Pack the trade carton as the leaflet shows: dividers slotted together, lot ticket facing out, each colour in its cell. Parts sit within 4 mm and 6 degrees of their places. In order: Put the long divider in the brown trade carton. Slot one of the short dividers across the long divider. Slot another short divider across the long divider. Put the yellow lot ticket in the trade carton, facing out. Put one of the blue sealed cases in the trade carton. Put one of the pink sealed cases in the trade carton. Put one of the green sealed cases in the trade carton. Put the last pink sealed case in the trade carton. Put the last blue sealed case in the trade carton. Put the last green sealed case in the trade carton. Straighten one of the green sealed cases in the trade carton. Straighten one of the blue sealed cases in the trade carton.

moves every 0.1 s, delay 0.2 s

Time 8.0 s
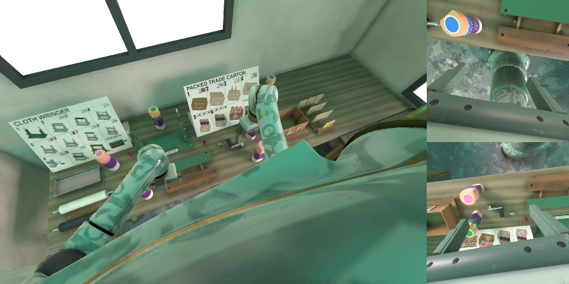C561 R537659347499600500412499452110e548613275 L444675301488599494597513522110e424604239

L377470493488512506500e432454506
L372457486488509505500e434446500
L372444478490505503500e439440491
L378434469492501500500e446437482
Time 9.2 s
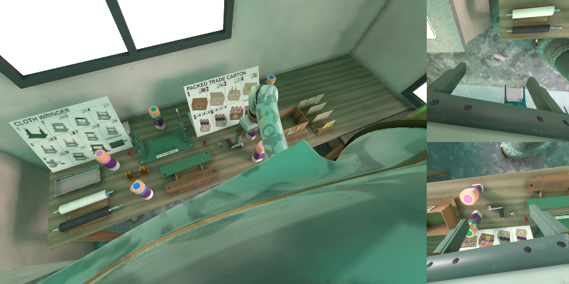C561 R537659347499600500412499452110e549613275 L320608261494599487599507509110e368541212

L488480476508497497500e500491478
L493488486506498498500e501494485
L497495494
hold
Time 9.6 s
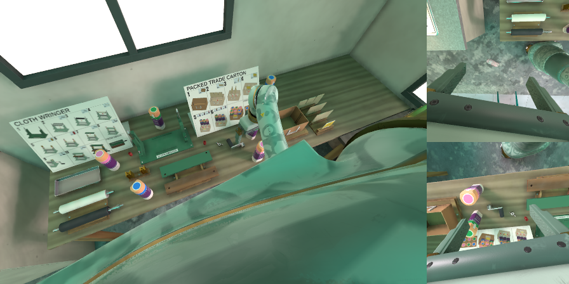C561 R537659347499600500412499452110e548613275 L314598250500600500599500513110e368536202

hold
hold
hold
hold
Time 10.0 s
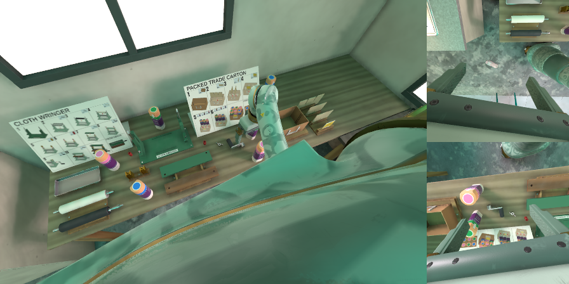C561 R537659347499600500412499452110e548613275 L314598250500600500599500514110e368535202

R502500502500498498500
R504500504501495496500
R507500507501491493500e500499505
R510499510501488489500e498499508
R513497514501484486500e499499510 L500499499
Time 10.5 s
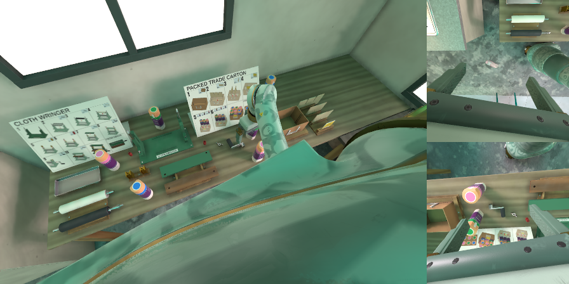C561 R538660348505600501416505446110e549613276 L314598250500600500599500514110e368536202

R516495518501481483500e500498512
R518492521501478479500e500497514
R521486525500475475500e500497516
R523480529498473471500e500496518 L501500500
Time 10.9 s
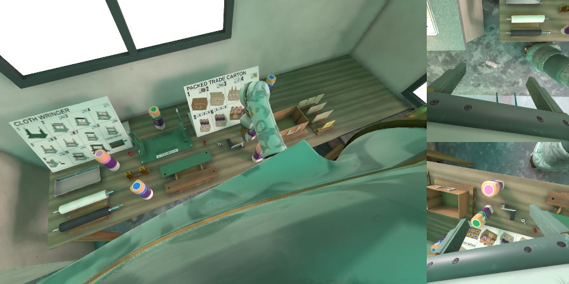C561 R545658356529595507438524426110e549612282 L314598250500600500599500514110e368535202

R523472533497472467500e500495520
R522463536495471463500e500494521
R520453539492471458500e500493522
R516443540490472453500e501491523
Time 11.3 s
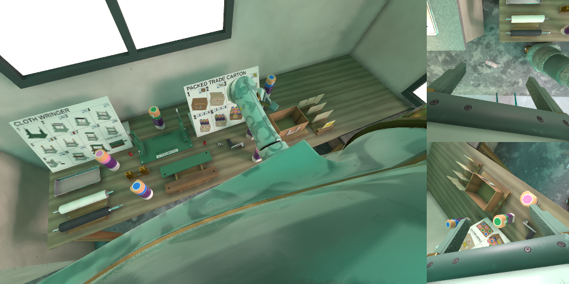C561 R555646370564573523490538408110e549609290 L314598250500600500599500514110e368535202

R509432541488475447500e502490524
R499423539487479442500e502489525
R487415535487484438500e502488525
R474411529488491434500e503486525
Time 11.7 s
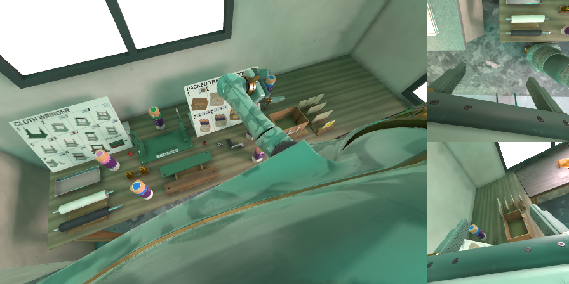C561 R559618387588518544544505410110e549605301 L314598250500600500599500514110e368535202

R461411522490499431500e504485525
R447416513493507428500e504484525
R434426503498514427500e505482524
R424440494505521426500e507481524
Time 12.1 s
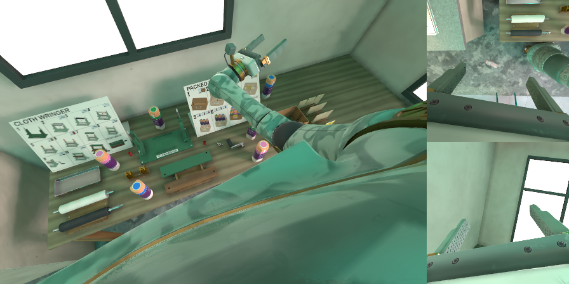C561 R543580397565443550522451416110e550599311 L314598250500600500599500514110e368535202

R419459487512527427500e508480523
R419482481521530431500e508480522
R424504479529531434500e508479521
R433527479537531437500e510479520
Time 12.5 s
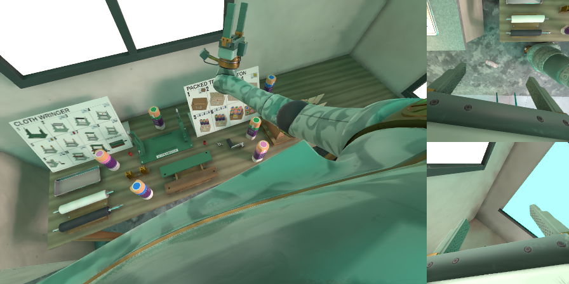C561 R509561393492404526444483419110e552591321 L314598250500600500599500514110e368535202

R446546481545527442500e509477519
R461560483550521447500e507477519
R476567487554513452500
R490569490556505455500
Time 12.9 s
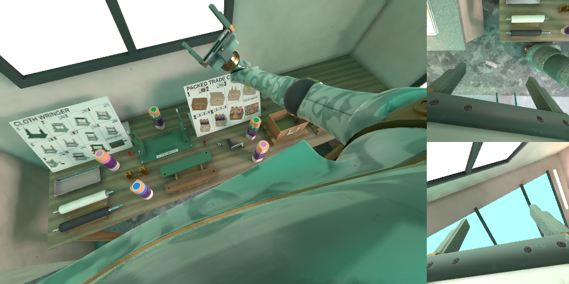C561 R485578385422439492444576467110e555582329 L314598250500600500599500514110e368535202

R502567493556496460500
R512561496555487463500
R520551501552480467500
R527541507548475470500
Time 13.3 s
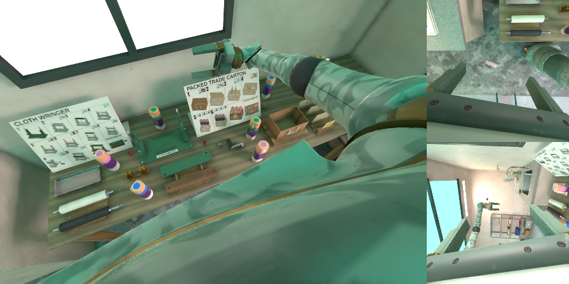C561 R484607382406513468498590544110e556571335 L314598250500600500599500514110e368536202

R531530513544472471500
R535520519539470473500
R538511524534470475500
R539502528530472476500
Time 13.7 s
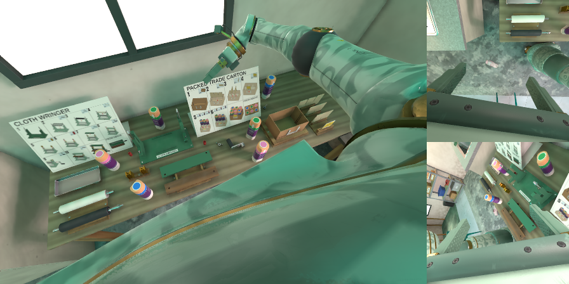C561 R496620388439571466499542591110e553560340 L314598250500600500599500514110e368536202

R538496530526475478500
R535491529521478480500
R531488526517481482500
R526487523513484484500
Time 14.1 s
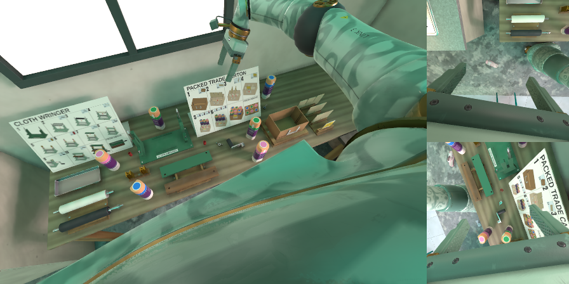C561 R513619400477596485472509596110e552550343 L314598250500600500599500514110e368536202

R521488519510487488500
R514490513507491491500
R509493508504495494500
R504497503
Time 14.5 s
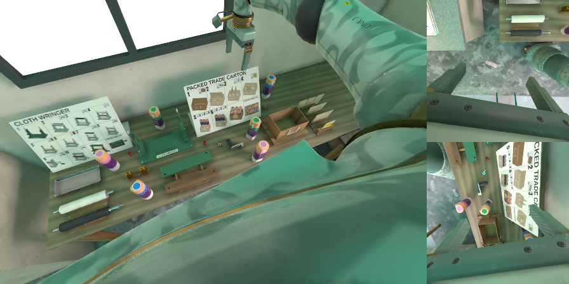C561 R522614409498600498454500589110e551545344 L314598250500600500599500514110e368536202

hold
hold
hold
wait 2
R500499499
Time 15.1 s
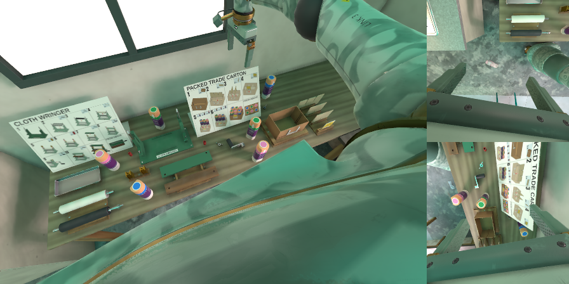C561 R523613410500600500453500588110e550545344 L314598250500600500599500514110e368536202

hold
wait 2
B500498500
B499494499
B498488498
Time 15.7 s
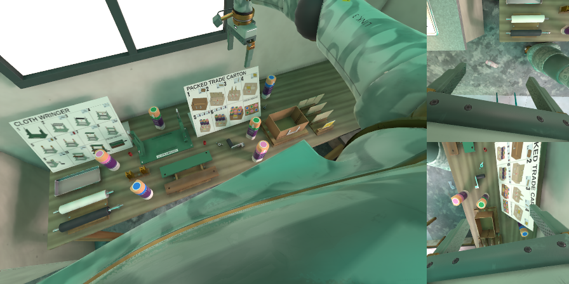C561 R523613410500600499453501588110e550545344 L314598250500600500599500514110e368536202

B498482497
B497477496
B496472495
B496467495
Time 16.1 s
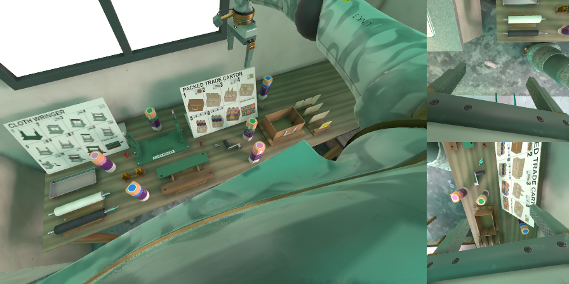C561 R523613410500600500453501588110e550544344 L314598250500600500599500514110e368536202

R501500499 B495462494
B495458493
B494455493
B494452493
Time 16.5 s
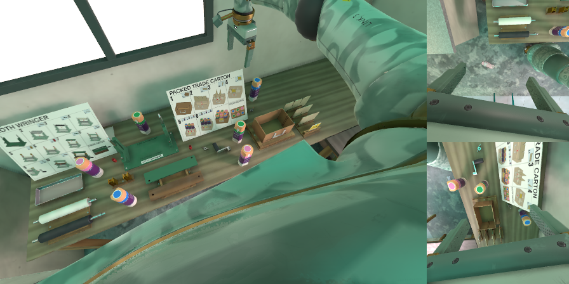C561 R523613410500600500453501588110e551545344 L314598250500600500599500514110e369536202

B493449492
B493448491
B493447491
B493446491
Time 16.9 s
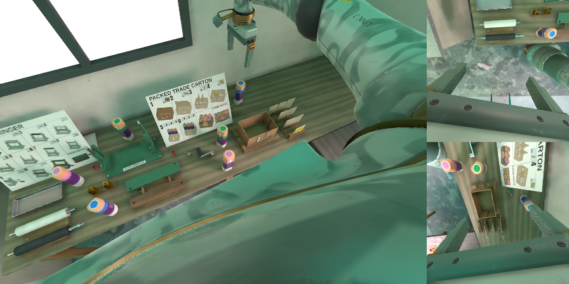C561 R523613410500600499453501588110e550545344 L314598250500600500599500514110e368536202

B493446491
B493447492
B493448492
B493450492
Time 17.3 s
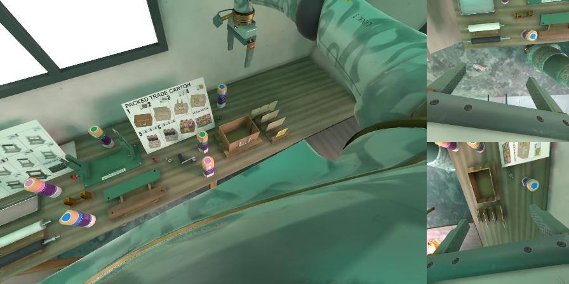C561 R523613409500600499453501588110e550544344 L314598249500600500599500514110e368535201

B494453492
B495456493
B495460493
B495463494
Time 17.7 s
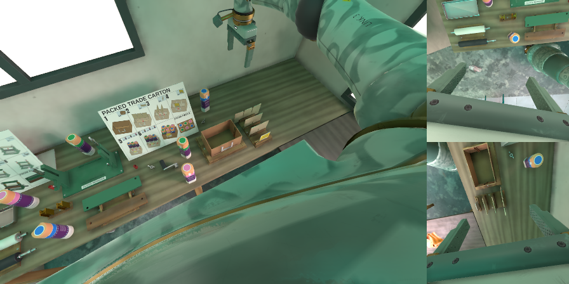C561 R523613410500600499453500588110e550545344 L314598250500600500599500514110e368536202

B496468495
B496473496
B497478496
B498483497
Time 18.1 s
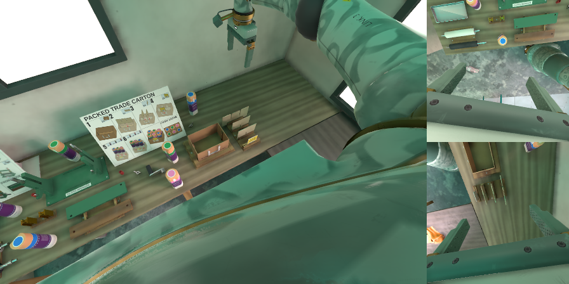C561 R523613409500600499453500588110e549544344 L314598249500600500599500514110e367535201

B499490498
B499495499
hold
hold
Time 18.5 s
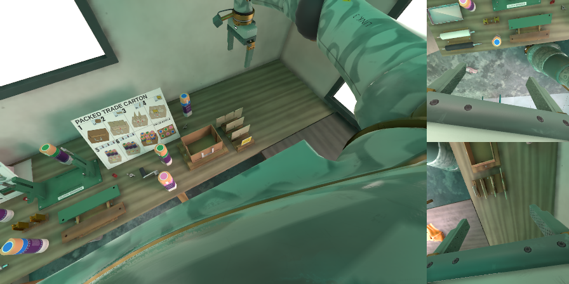C561 R523613409500600499453501588110e550545343 L314598249500600500599500514110e368535201

hold
hold
hold
L501500500
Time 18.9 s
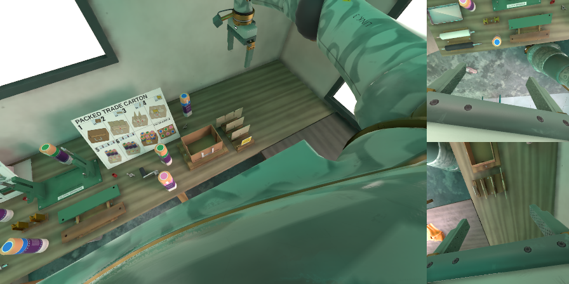C561 R523613410500600499453500588110e550545344 L314598250500600500599500514110e368536202

R500502499 L500502499
R500506499e500506500 L500506499e500510500
R500510500e500511500 L500510499e500517499
R501514500e501515500 L500514500e500520499
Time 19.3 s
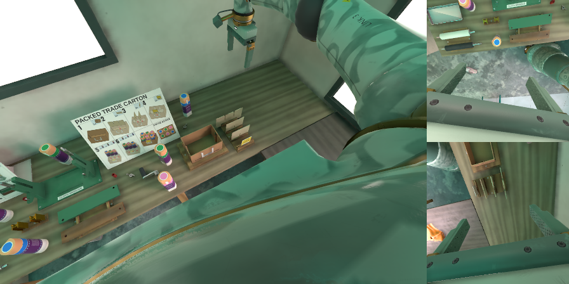C561 R523614410500600500453500588110e550545344 L314599250500600500599500514110e368536202

R500516500e500517500 L500516500e500520500
R500520500e499519500 L501520500e500522500
R500524499e499522500 L501524499e500525500
R501522500e500521500 L500522499e500523500
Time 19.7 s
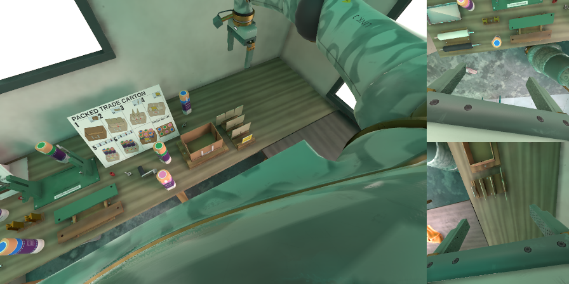C561 R523614409500600499453501588110e550545344 L314599249500600500599500514110e368538201

R501522500e500521500 L500522500e500523500
R500521499e500521500 L500521500e499524499
R500518499e501518500 L501518500e499521499
R500517499e501517501 L501516499e500518500
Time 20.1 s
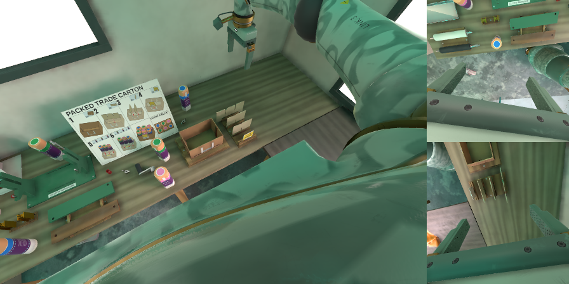C561 R523615409500600499453501588110e550546344 L314600249500600500599500514110e368540201

R501517500e501517501 L500516499e500518500
R501519500e501519501 L500519500e500521500
R500519500e502519501 L500520500e500522500
R500520500e502520501 L501521500e500522500
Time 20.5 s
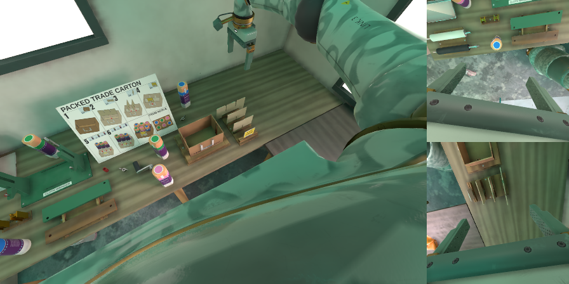C561 R523615409500600500453501588110e550545344 L314600249500600500599500514110e368540201

R500520499e502520501 L501520500e500522500
R500518499e501517501 L500517499e500519500
R500515500e501515501 L500515499e500517500
R500516500e502517501 L500517499e500518500
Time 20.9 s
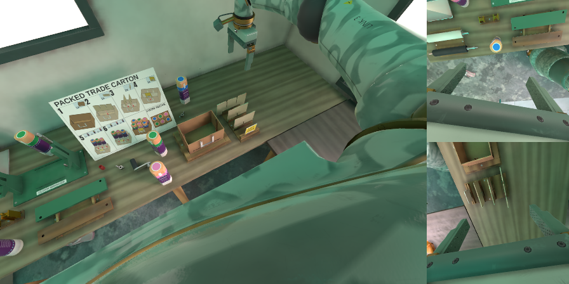C561 R524616409500600499453501588110e551545344 L314600249500600500599500514110e369541200

R500517500e502517501 L500517500e500518500
R501517499e503516502 L500516500e499518500
R501517499e503517502 L501517500e499519500
R501515500e502515502 L501515499e499517499
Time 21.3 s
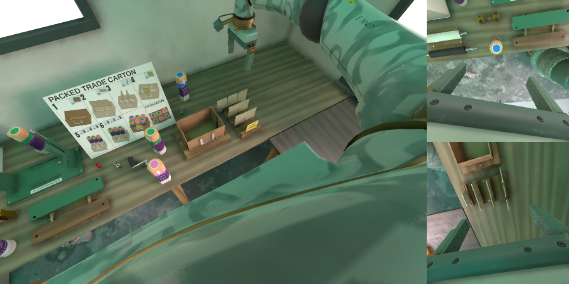C561 R524616408500600499453501588110e553545343 L315600248500600500599500514110e369541200

R500516500e502516502 L500516499e499517499
R500518500e503518502 L500518500e499520500
R500520499e503519502 L501520500e499521500
R500517500e503517502 L501517500e499519500
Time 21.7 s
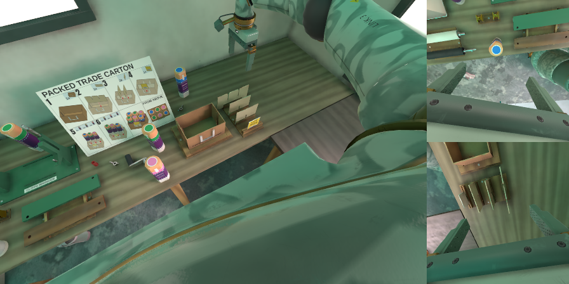C561 R524615407500600499453501588110e554545343 L315600247500600500599500514110e369542199

R501517499e503516503 L500517499e499519499
R501518499e503517502 L500518499e499519500
R500516500e502516502 L500517499e499517500
R500515500e502515502 L500514500e499516500
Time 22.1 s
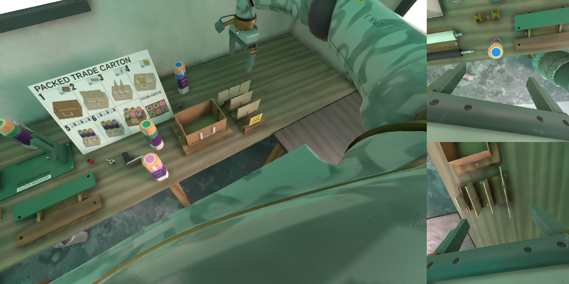C561 R525616406500600500453500588110e556544343 L316601246500600500599500514110e369543197

R501514500e503514502 L501514500e498516499
R500515499e503515503 L501515500e499516500
R500515499e503515502 L500515500e498516500
R501515499e504515503 L500515499e498517499
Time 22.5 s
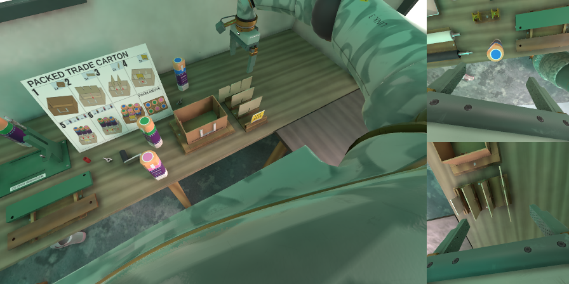C561 R525616405500600500453500588110e558544343 L316600245500600500599500514110e370543196

R501517499e503516503 L500517499e498518499
R500517500e502516503 L500516500e499517500
R500516500e503516503 L500516500e499517500
R500516500e504516503 L501516500e499517499
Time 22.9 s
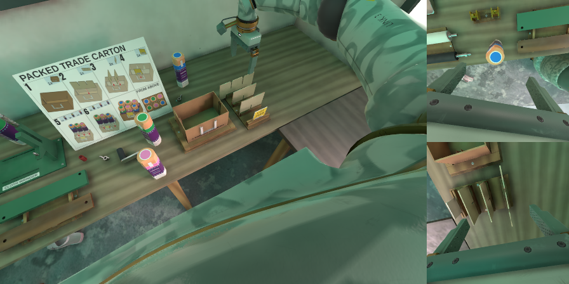C561 R526616404500600499453500588110e560543342 L317600244500600500599500514110e370543194

R501516499e505516504 L501517499e498519499
R500518499e504518503 L500518499e499519499
R500517499e503517503 L500517499e498518499
R500515500e504516503 L500515500e499517499
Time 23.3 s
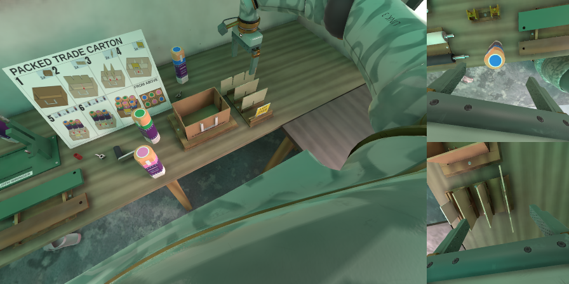C561 R527615402500600500453500588110e563543342 L318600242500600500599500514110e370543192

R501514500e505515503 L501514500e499517499
R501511500e505513503 L500511500e499516499
R501507499e505510503 L500507499e499512499
R500503499 L501504499e500507498
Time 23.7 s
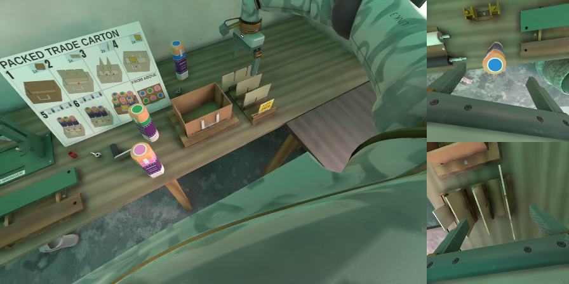C561 R528614400500600500453500588110e566542341 L319599240500600500599500514110e371543190

L501501499
hold
L500500500
hold
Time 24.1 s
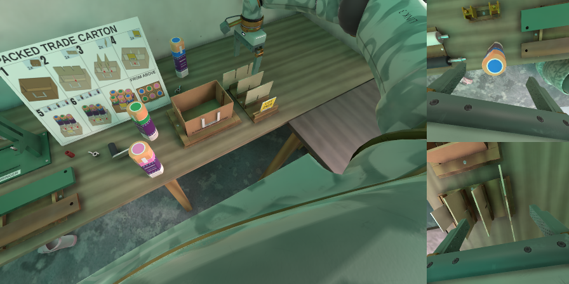C561 R528612400500600500453500588110e568541341 L319597239500600500599500514110e371542189

hold
R501500500500500500460
R501500499500500500460
R500500499500500500460
R500500500
hold
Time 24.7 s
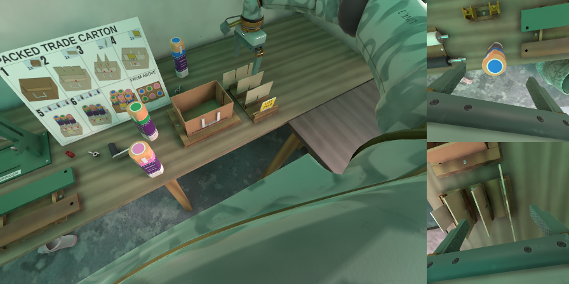C561 R528613400500600500453500588110e568541341 L319597240500600500599500514110e371542189

R500500500500500500460
R500500499500500500460
R500500499500500500467
hold
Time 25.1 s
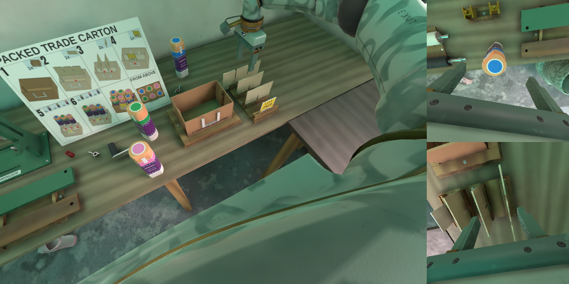C561 R528613400500600500453500588038e567541341 L319597240500600500599500514110e371542189

hold
R500502504
R500506512
R499513515500499500500
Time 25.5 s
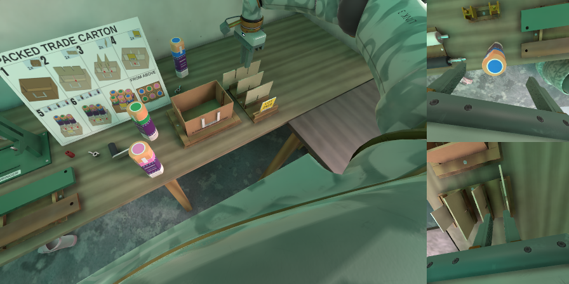C561 R528613400500600500453500588020e567541341 L319597240500600500599500514110e371542189

R499523512
R499526507
R500522503
R500514500
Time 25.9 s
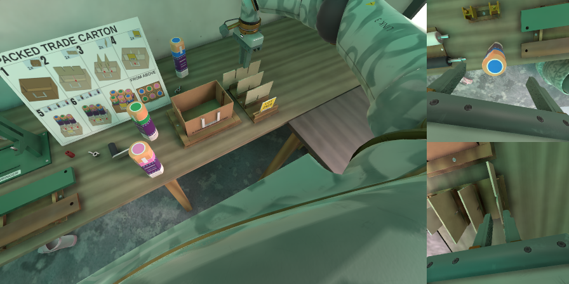C561 R528620405500600499452501588020e556548341 L319598240500600500599500514110e371542189

hold
R501501500
hold
hold
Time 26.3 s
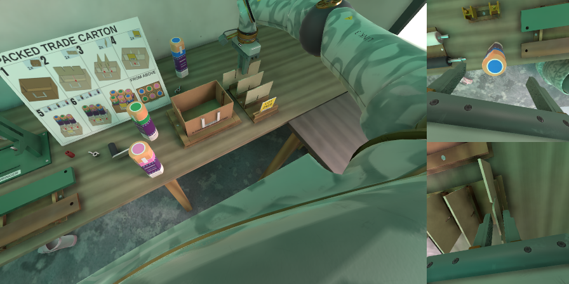C561 R528625405500600499452501588020e554551341 L319597240500600500599500514110e371542189

hold
R500499500500500500480
hold
hold
hold
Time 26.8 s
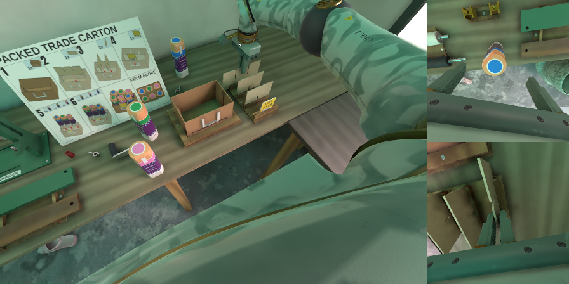C561 R528625405500600500452500588002e554551341 L319598240500600500599500514110e371542189

R501499499
R501492499
R501483499
R501473499
R500464499
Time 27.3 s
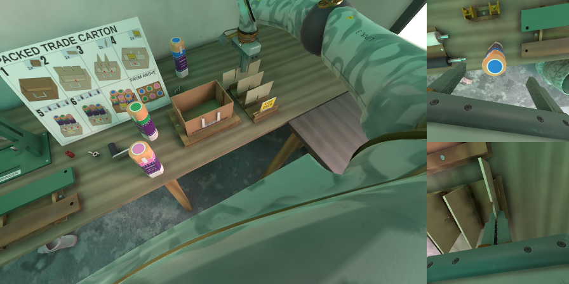C561 R528623405500600500452500588002e556548341 L319598240500600500599500514110e371542189

R499454498
R496449495
R486454484
R475464471
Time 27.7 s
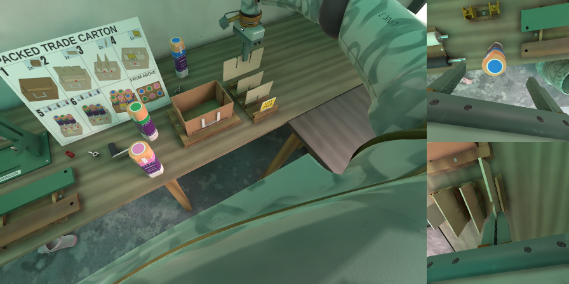C561 R527606405500600500452500588002e562537342 L319598240500600500599500514110e371542189

R467479461
R463491456
R461497454499500500500
R460498454
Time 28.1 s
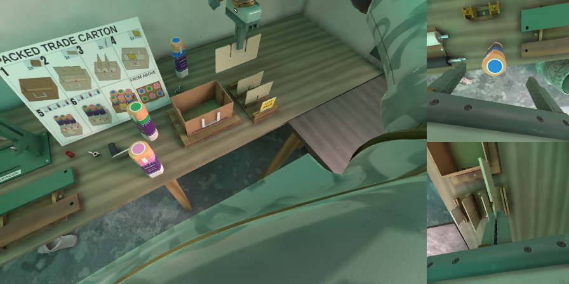C561 R516594392500600500452500588002e568530341 L319598240500600500599500514110e371542189

R461498455
R463498458499500500500
R469501464
R476506471
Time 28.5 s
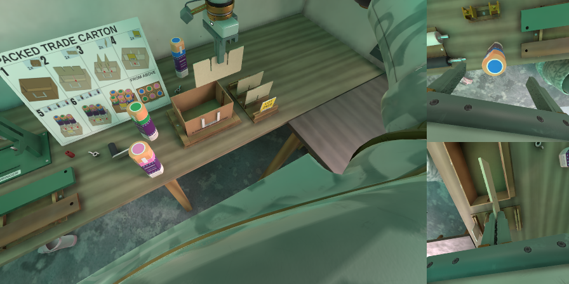C561 R500592373500600500452500588002e564529341 L319598240500600500599500514110e371542189

R486510483
R494513493
R499509499
R500503500
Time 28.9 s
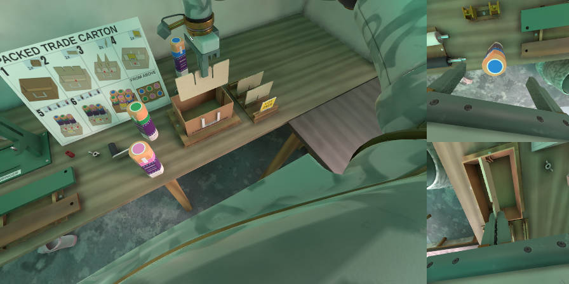C561 R491595363501600499452501588002e559531342 L319598240500600500599500514110e371542189

hold
hold
R498503498
R496506497
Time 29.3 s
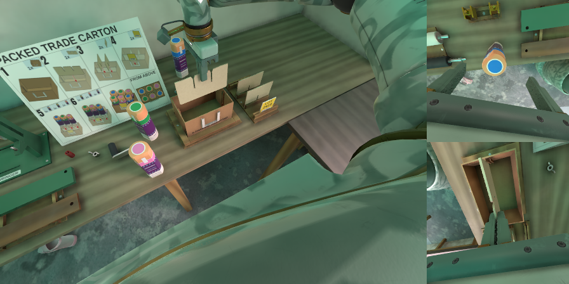C561 R491597363500600499452501588002e559532342 L319598240500600500599500514110e371542189

R495507496501499501500
R496507496
R498510497501500501500
R500513499
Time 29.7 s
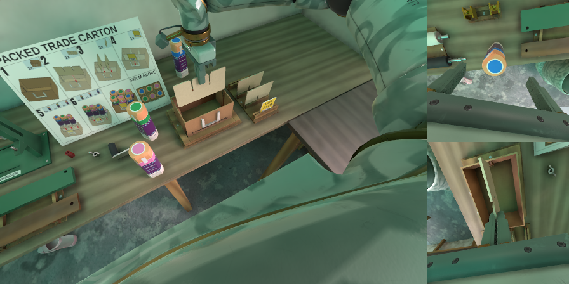C561 R489600362500600500451500587002e558533342 L319598240500600500599500514110e371542189

R500517500
R500522500
R500529499
R501534498
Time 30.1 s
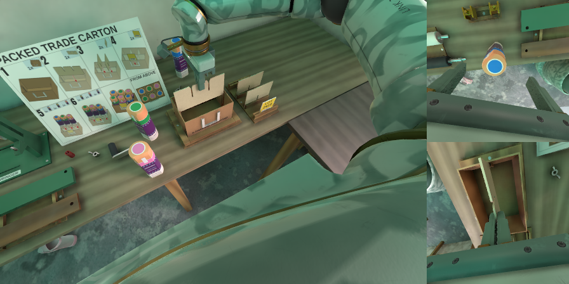C561 R488608362499600500452500588002e557537342 L319598240500600500599500514110e371542189

R501533499
R500529499
R500521499
R500513500
